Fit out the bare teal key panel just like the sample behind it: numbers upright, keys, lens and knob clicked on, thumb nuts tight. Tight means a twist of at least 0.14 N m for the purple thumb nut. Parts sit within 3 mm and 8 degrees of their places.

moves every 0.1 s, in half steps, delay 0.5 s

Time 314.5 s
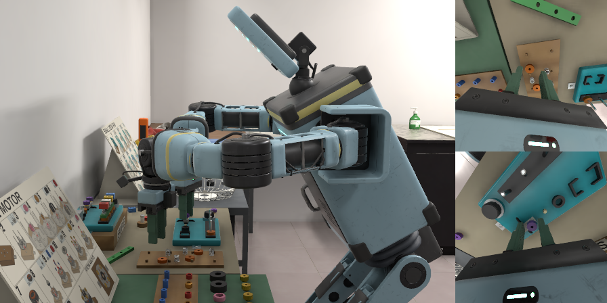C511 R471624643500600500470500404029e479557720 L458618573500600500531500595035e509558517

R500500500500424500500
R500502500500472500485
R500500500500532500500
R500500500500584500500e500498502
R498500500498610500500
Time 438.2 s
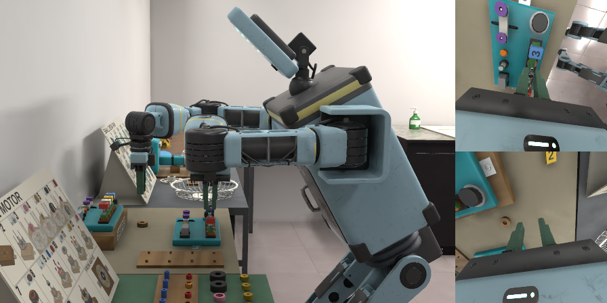C511 R431613673501600500498500600030e482557731 L488614632500600499600500504011e488558556

R471516516
R486508505
hold
R500500498500500500500
hold
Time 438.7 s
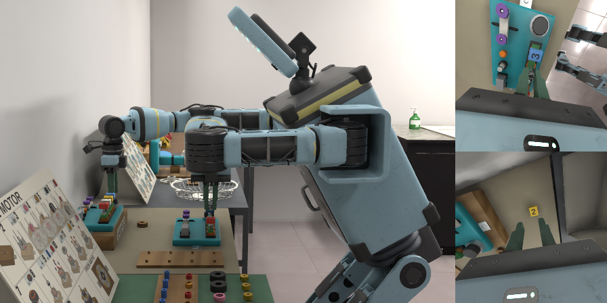C511 R407618686501600500500500600030e478560718 L488614633500600500600500505011e488559556

hold
hold
hold
R498500498
hold
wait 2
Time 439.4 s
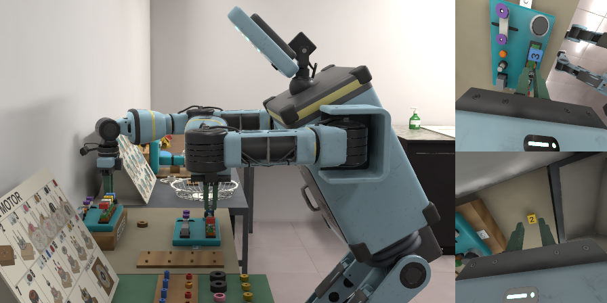C511 R404620687500600500500500600030e477561713 L488614633500600500600500505011e488559556

hold
L500502500
L500506498
L500510498
L500510500
L500510500
L500510500
L500506500
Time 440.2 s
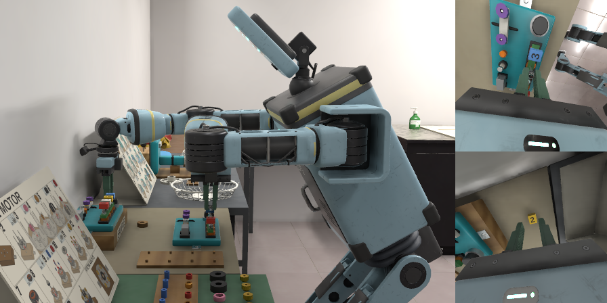C511 R404620687500600500500500600030e477561712 L488614633500600500600500505011e488559556

hold
hold
R506506502 L500508500
R512514501500498500500 L500516500
R510530501 L500522500
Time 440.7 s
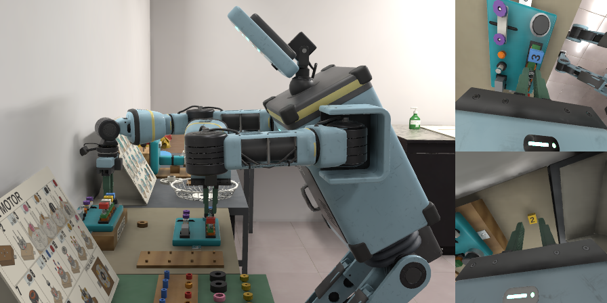C511 R404620687500600500500500600030e477561712 L488617633500600500600500505011e488560556

R504540502 L500520500
R500546500 L500512500
R500544498
R500534500
R500520500500500500470 L500500500500500500510
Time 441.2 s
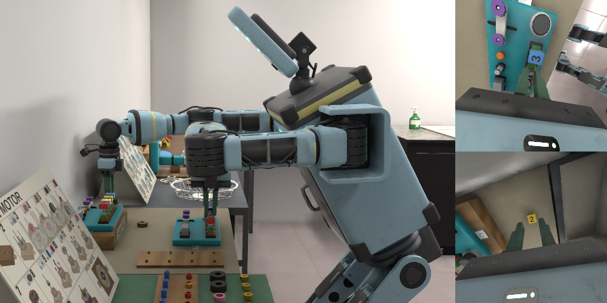C511 R405621687500600500500500600030e478562715 L488618633500600500600500505011e488561556

L500500500500500500509
R500500500
hold
hold
hold
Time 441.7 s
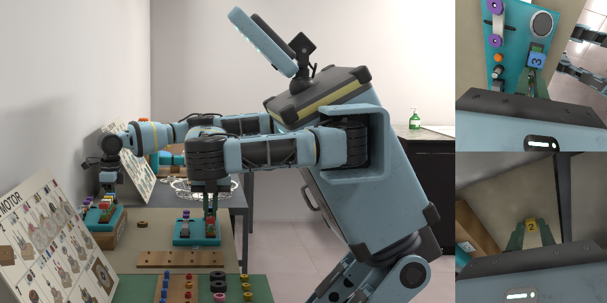C511 R406632687500600500499500600030e478568714 L488621632500600500600500505011e488563556

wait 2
R510488493 L500488500
R523472485e504478536 L500472500
R543448472500498500500 L500458500
R562430457 L496452496500498500510
R581424444 L481462489500488500500
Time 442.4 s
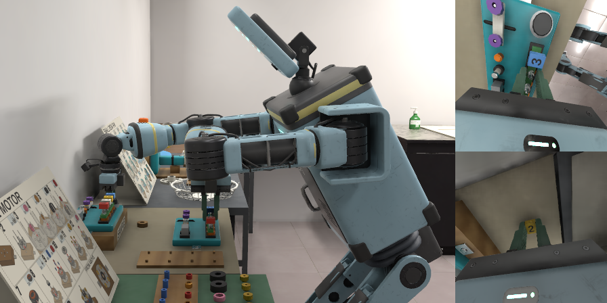C511 R406633687500600500499500600019e478568713 L488621633500600500600500505020e488563556

R595428435 L463482478502474500500
R602448430500498498500e510472530 L436494461504460502500
R602470430e507480518 L413500449504446502500
R602488428500498498500e502492504 L401500441504438502500
R602496428e498498492 L395500438506434504500
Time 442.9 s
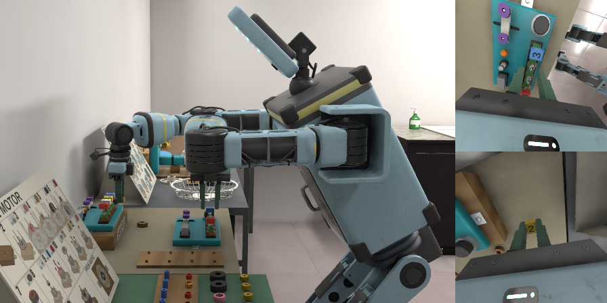C511 R417620680499600500499500600019e480562723 L487612632500600500600500507030e488559556

R604502428e493502482 L392502436506432506500
R604500428498498498500e491502474 L392500436504432506500
R602500428e488500463 L390500436504432506500
R602500428 L390498434502432506500
R598500431500498500500 L392500434502432506500e496494508
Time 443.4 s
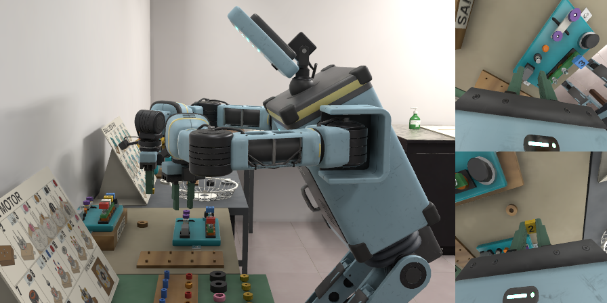C511 R444611662499600501497499600019e482556730 L467611620498600503586500550030e491558546

R595500435 L392502436502432508500e491494521
R579506446 L390506434501432510500e488500533
R558514459 L392514436498434508500e483504551
R535520476498498498500 L407528445498442506500
R515518489 L422534456498452506500
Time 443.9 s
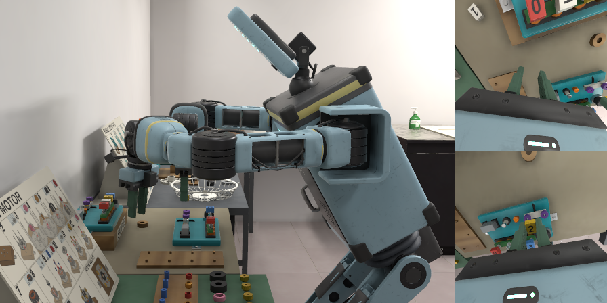C511 R472611644500600500496500600019e479556722 L438611602491600504539500592030e493559542

R506510496 L442530467498464506500
R502504500 L461522478498474504500
L477512487498486504500
hold
hold
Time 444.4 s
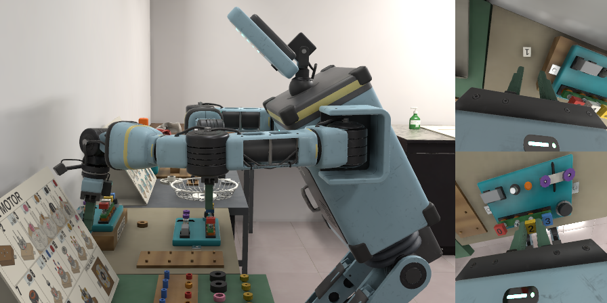C511 R488614633500600500495500600019e477558710 L411615584485599497481500598030e489559552

hold
R500502500
R500504500
R500506500
R498508500
